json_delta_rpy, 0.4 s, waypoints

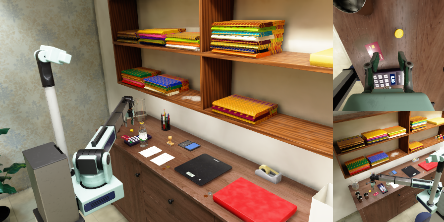R 655 663 97, 1 14 -99, 100 -8 0, 49. Base. Camera -395 -1287 1028, 56 75 -35, 79 -61 -6

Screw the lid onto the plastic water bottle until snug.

{"arm": {"position": {"x": 40.2, "y": 45.1, "z": -22.3}, "rotation": {"roll": -7.9, "pitch": 0.8, "yaw": 13.5}}, "base": {"forward": 0.0, "left": -0.2, "turn_left": 0.0}}
